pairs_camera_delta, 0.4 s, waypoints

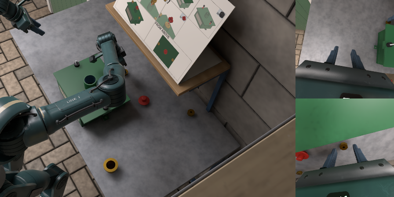R -120 -137 1405, 17 39 91, -52 -74 42, 51. L -461 -296 1363, 42 25 88, 49 75 -44, 40. Base. Camera 1173, 6 -53 -84

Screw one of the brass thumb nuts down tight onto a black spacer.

R: position x=+20 y=+18 z=+40 rotation rx=-8.4 ry=-11.4 rz=+6.5 | L: position x=+0 y=+0 z=+0 | base forward=+0 left=+0 turn_left=+0.0
